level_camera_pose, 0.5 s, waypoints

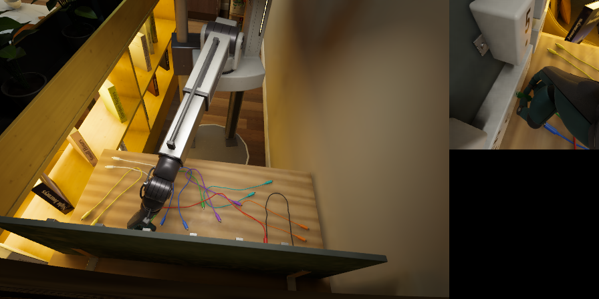R -200 848 200, 26 83 -50, -94 34 9, 0, tips 17 37 105, 19 57 102, 7 32 69, -8 29 64, -17 31 56. Base. Camera 899, 8 81 58, 100 -9 0
R450712300526583450406534509000t500500500i500500500m500500500r500500500l500500500 B500500500

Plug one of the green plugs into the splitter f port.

R450712300526583451406534509000t500498500i500502501r500500501l500500501
